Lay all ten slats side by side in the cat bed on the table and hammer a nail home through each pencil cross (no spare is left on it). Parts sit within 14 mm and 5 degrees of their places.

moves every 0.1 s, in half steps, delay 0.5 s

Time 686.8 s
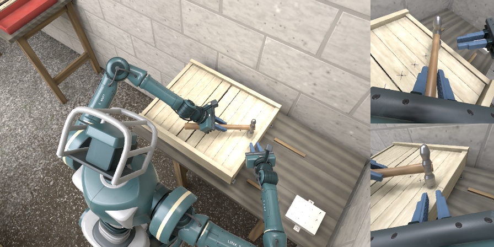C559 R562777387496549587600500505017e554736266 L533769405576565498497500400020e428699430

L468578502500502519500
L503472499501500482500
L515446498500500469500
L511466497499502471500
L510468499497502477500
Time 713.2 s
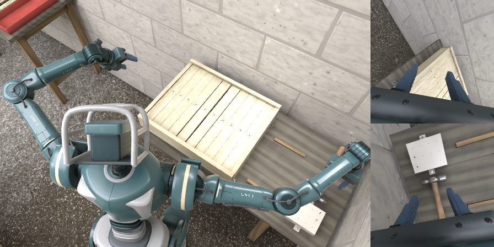C559 R631775343489598486422500563060e572735315 L430735469546577545583445509059e340700408

hold
hold
hold
hold
hold
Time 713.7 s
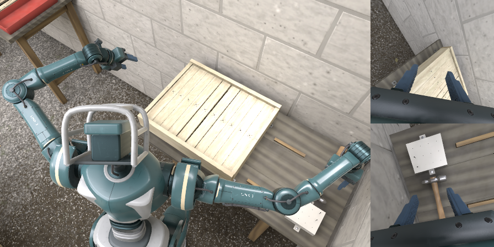C559 R631775343489598486422500563060e572735315 L430735469546577545583445509059e340700408

done
